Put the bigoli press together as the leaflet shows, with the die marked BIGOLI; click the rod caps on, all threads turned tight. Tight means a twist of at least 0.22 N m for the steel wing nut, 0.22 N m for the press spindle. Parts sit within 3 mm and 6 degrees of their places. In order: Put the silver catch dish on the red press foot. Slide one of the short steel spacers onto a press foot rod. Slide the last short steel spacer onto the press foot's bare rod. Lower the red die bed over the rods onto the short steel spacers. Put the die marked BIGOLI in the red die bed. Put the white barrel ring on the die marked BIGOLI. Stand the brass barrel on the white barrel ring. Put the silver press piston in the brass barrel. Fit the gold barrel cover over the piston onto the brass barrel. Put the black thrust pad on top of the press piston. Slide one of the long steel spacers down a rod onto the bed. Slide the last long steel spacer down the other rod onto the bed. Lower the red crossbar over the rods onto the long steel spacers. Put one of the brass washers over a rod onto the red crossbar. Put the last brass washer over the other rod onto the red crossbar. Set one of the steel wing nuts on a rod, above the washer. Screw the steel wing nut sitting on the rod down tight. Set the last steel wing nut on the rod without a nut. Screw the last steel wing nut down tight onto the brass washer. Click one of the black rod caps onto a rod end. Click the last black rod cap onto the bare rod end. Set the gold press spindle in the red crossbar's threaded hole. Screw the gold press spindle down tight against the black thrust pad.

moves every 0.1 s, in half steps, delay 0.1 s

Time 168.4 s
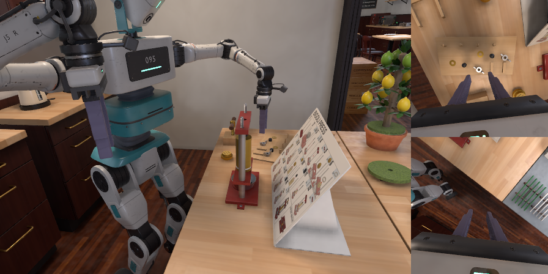C524 R448557368500600500528500404042e378516374 L563620532500600500467500406052e527531595

L537518541500472500500
L550524553500464500500
L556532560500460500500
L556536560501460498500
L546538552501466498500
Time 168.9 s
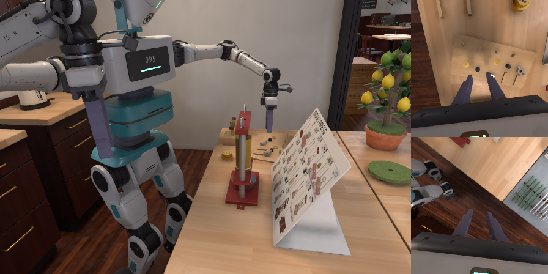C524 R448557368500600500528500404042e378516374 L574625544499600500494500400041e526533596

L535538538501474498500
L521534522501486498500
L510526509500494500500
L503512503
hold
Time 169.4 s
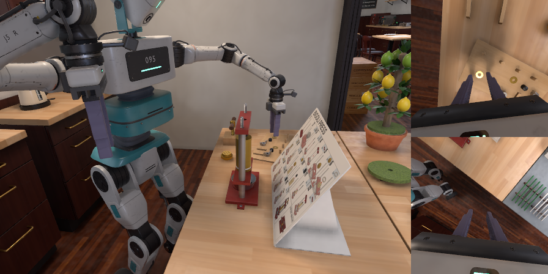C524 R448557368500600500528500404042e378516374 L582635553500600500514500401041e527536594

L500500500
hold
L500502500
L500510500
L500518500
L500518500
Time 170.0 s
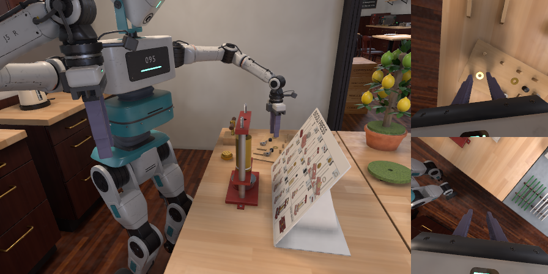C524 R448557368500600500528500404042e378516374 L582636553500600500514500401041e527536593

L498514499
L499508498
hold
hold
L500502500500500500496
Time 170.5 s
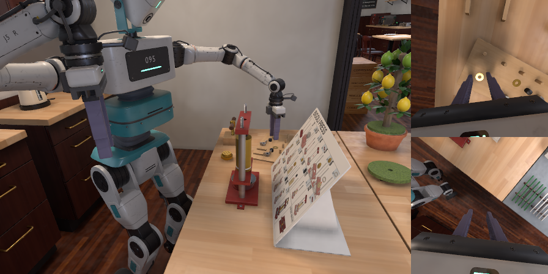C524 R448557368500600500528500404042e378516374 L582639553500600500514500401041e528537592

hold
hold
hold
L500502500500500500496
hold
L500502500500500500496
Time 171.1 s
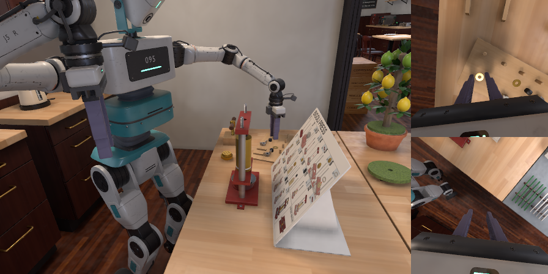C524 R448557368500600500528500404042e378516374 L582639553500600500514500401033e528537592

hold
L499502502500500500496
hold
L502502501500500500496
hold
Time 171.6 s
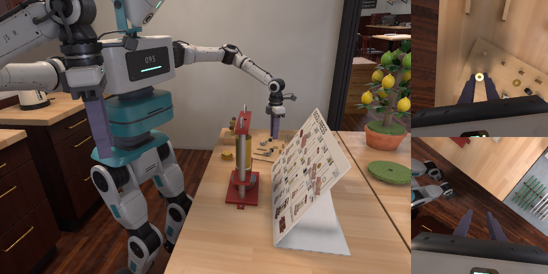C524 R448557368500600500528500404042e378516374 L582639553500600500514500401025e528537592

L500502500500500500496
hold
hold
L499480498
L496456493500502500500e495480511
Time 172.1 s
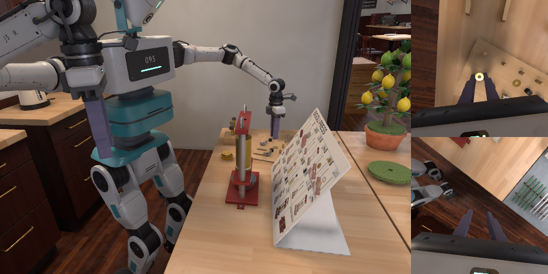C524 R448557368500600500528500404042e378516374 L582639553500600500514500401024e528537592

L485436471500506500500
L470426449500508500500
L463420436500510500500
L461416430499512502500
L459416427501512502500
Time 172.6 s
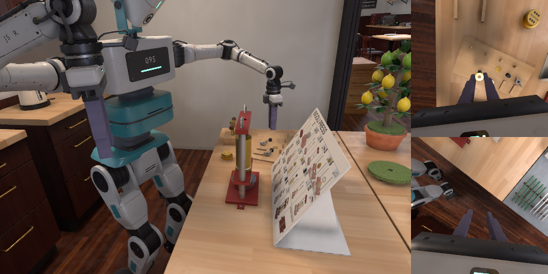C524 R448557368500600500528500404042e378516374 L575620541501600500508500400024e526532595

L459416427501512502500
L459416427499512502500e518476472
L459416427499512502500e521474466
L459416427499514502500e523474461
L459418427499514502500e521470458
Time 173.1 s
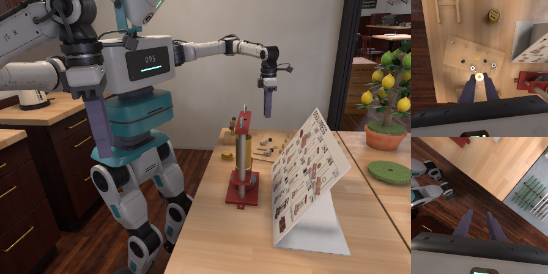C524 R448557368500600500528500404042e378516374 L564596521500600500496500400024e530527590

L459416427500512500500
L459416427500512500500
L459416427499512502500
L459418427499512502500
L456424422500514500500
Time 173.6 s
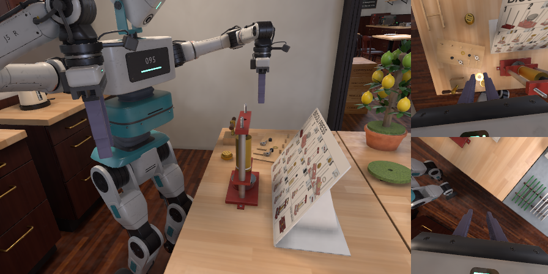C524 R448557368500600500528500404042e378516374 L553573501500600500484500401024e536518575

L454434417500514500500
L447454410500516500500e508464415
L445474403500518500500e503468410
L450494408498516499500
L456508422498512501500
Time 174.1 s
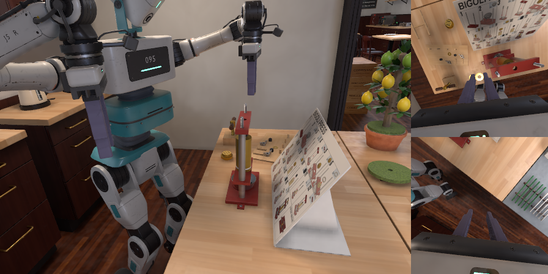C524 R448557368500600500528500404042e378516374 L539560477501600501469501405024e539508552

L469510444498510501500
L481508464
L490504483498504499500
hold
L500500500
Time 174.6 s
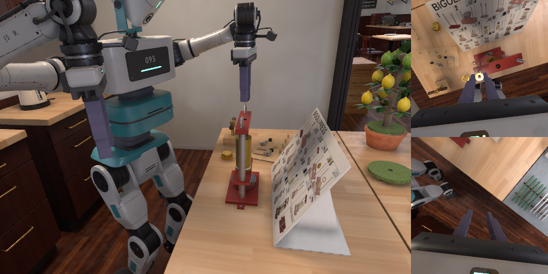C524 R448557368500600500528500404042e378516374 L533562466500600500463500407024e538507540

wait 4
L502500501
hold
hold
hold
L498508499
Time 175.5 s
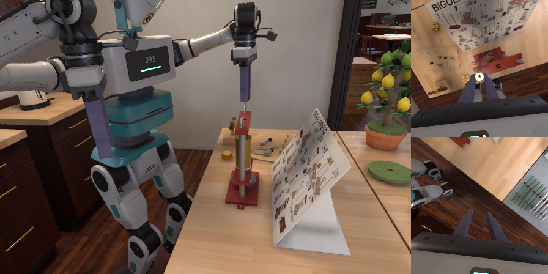C524 R448557368500600500528500404042e378516374 L533562466500600500463500407024e538508540

L498516499
L500516500
L500512500
L500512500
L500518500
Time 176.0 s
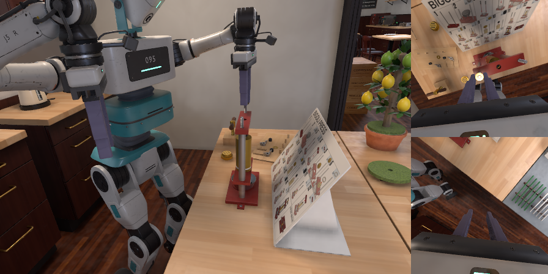C524 R448557368500600500528500404042e378516374 L533565466500600500463500407024e539509540

L500528500
L500536500
L500530500
L500520500e500500500
Le499496502
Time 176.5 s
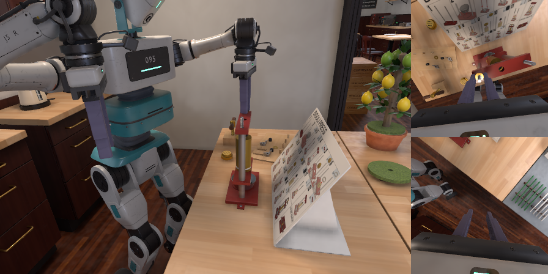C524 R448557368500600500528500404042e378516374 L533573466500600500463500407024e540513540

L498502499
hold
hold
L500502500501500502515
hold
L500502500500500500500
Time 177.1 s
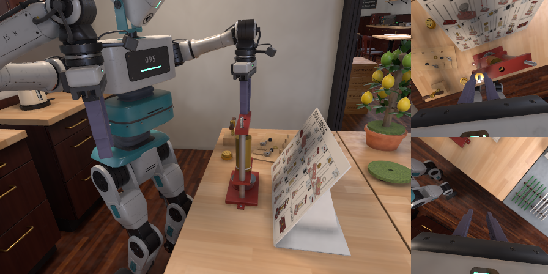C524 R448557368500600500528500404042e378516374 L533573466499600500463500407024e540512540

hold
hold
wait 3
L500482500
L499462502
L503450505500498500500
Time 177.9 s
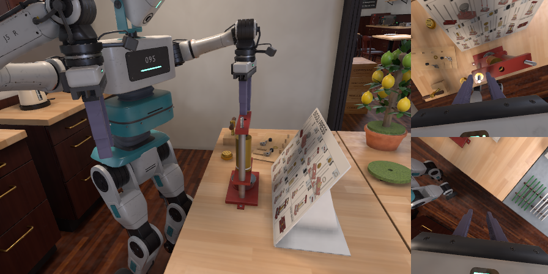C524 R448557368500600500528500404042e378516374 L533572466500600500463500407039e540512540

L511448513500496500503
L528456534500488500500
L543472557500480500500
L552500570500476500500e502506571
L555530574500474500500e501516573
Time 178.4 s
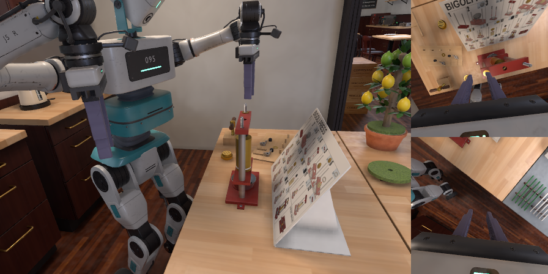C524 R448557368500600500528500404042e378516374 L538560473500600500471500404042e539508547

L552560570502476501500
L548580562502480501500
L543590557500480500500
L540592554501482498500
L540594552501482498500
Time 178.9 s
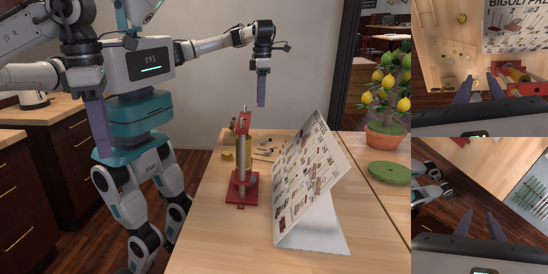C524 R448557368500600500528500404042e378516374 L552577491499600500492500400042e539517565

L540594552500482500500e491532541
L540592554500482500500
L540592552501482498500
L540594552501482498500
L540592552500482500500
